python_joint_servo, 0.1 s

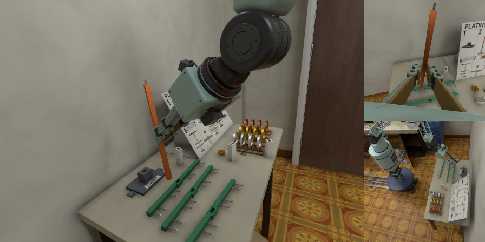R joints 3 49 118 9 -38 6, 953 -85 194, 76 -14 -63, -28 -95 -12, 15. Torso joints 157. Camera 622 303 404, 53 -78 -33, -84 -53 -10
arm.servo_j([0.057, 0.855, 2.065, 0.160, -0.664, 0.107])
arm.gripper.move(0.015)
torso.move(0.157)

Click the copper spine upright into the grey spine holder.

arm.servo_j([0.091, 0.940, 2.040, -0.021, -0.928, 0.075])
arm.gripper.move(0.000)
